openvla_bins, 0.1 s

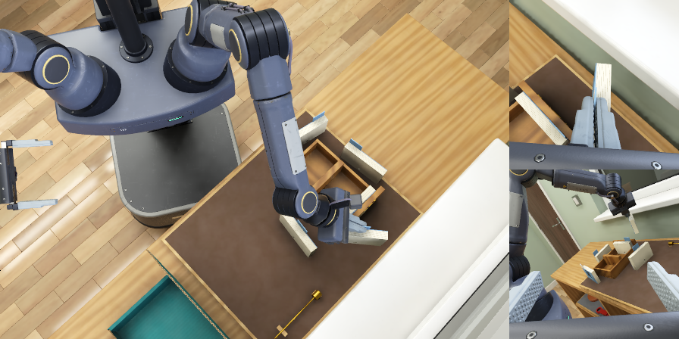R -423 7 1074, 99 -6 9, 6 100 7, 110. L 234 127 1165, 70 30 65, -10 94 -33, 2. Base. Camera 1369, 0 -33 -94

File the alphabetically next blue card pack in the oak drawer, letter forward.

128 128 128 128 128 128 255 129 125 129 128 137 152 0 128 128 128
